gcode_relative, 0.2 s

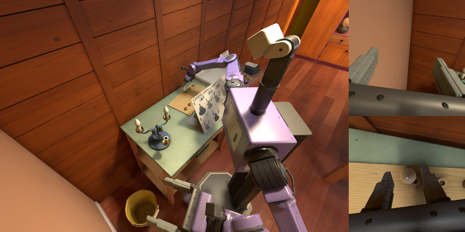R 332 -765 113, 40 -17 -90, -39 -92 0, 48. L 432 364 546, 94 -34 -7, -35 -93 -13, 94. Base. Camera 380 496 1001, 3 -69 -72, -100 -1 -4

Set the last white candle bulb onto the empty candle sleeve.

T1 G91 G1 X0.0 Y0.0 Z-2.5
